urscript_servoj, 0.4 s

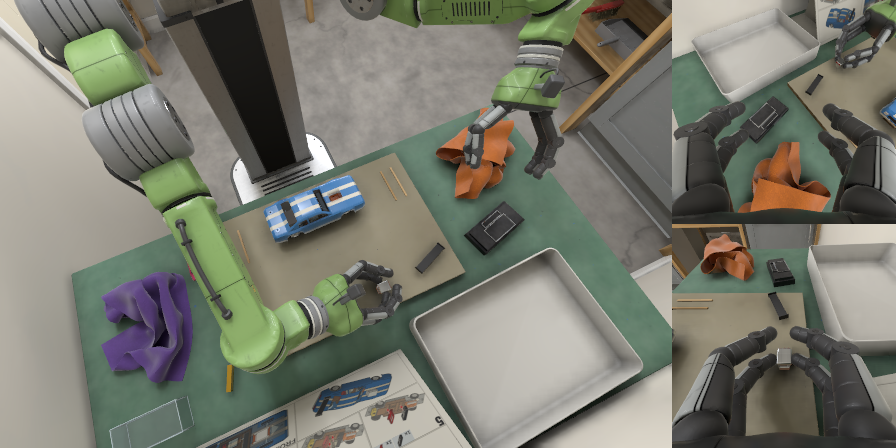R joints -5 49 13 11 89 -95 15, 648 67 53, -3 86 -52, 100 3 0, 13, tips 18 -15 147, 18 14 146, -18 16 148, -18 -16 148. L joints 37 -21 79 53 81 -111 63, 555 331 149, 61 -43 -67, -57 -82 0, 86, tips 18 51 146, 18 -51 146, -18 -51 146, -18 51 146. Torso joints 736. Base. Camera 709 -37 643, -33 11 -94, 40 91 -3
servoj([-0.0856, 0.8614, 0.2251, 0.1936, 1.5547, -1.6495, 0.2681]) # right
rq_move(228) # right
set_thumb([0.018, -0.015, 0.147]) # right
set_index([0.018, 0.014, 0.146]) # right
set_middle([-0.018, 0.016, 0.148]) # right
set_ring([-0.018, -0.016, 0.148]) # right
servoj([0.6441, -0.3740, 1.3817, 0.9177, 1.4103, -1.9294, 1.0961]) # left
rq_move(81) # left
set_thumb([0.018, 0.051, 0.146]) # left
set_index([0.018, -0.051, 0.146]) # left
set_middle([-0.018, -0.051, 0.146]) # left
set_ring([-0.018, 0.051, 0.146]) # left
set_torso([0.736])
set_base([0.000, 0.000, 0.0000])

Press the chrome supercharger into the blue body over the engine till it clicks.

servoj([-0.0859, 0.7061, 0.3804, 0.3026, 1.5699, -1.7206, 0.3940]) # right
rq_move(227) # right
set_thumb([0.018, -0.014, 0.146]) # right
set_index([0.018, 0.015, 0.146]) # right
set_middle([-0.018, 0.011, 0.145]) # right
set_ring([-0.018, -0.011, 0.146]) # right
servoj([0.6448, -0.3570, 1.3273, 0.9668, 1.4170, -1.9413, 1.1098]) # left
set_ring([-0.018, 0.050, 0.146]) # left
set_torso([0.740])
set_base([0.000, 0.000, -0.0001])
